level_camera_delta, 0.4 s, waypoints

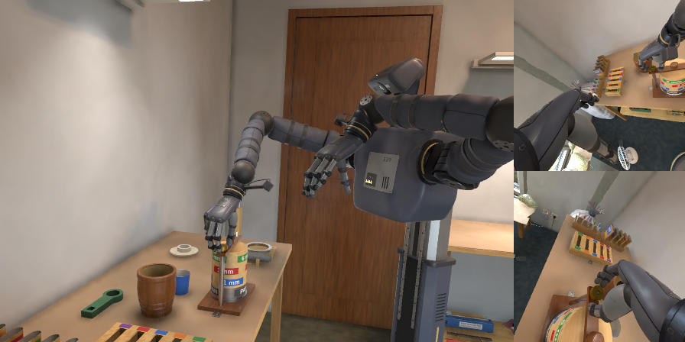R -79 337 989, 0 100 0, -55 0 -83, 39, tips 15 20 125, 23 74 126, 6 73 125, -10 41 66, -22 39 59. L 174 145 853, 0 100 0, 91 0 42, 96, tips 15 12 123, 21 -106 124, 4 -106 125, -13 -107 122, -28 -104 102. Base. Camera 528, 1 12 99, 100 -4 0

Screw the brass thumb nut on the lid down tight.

R499500499500452500501t500500500i500500500m500500500r500500500l501499500 L500500499500500500500 B500500500
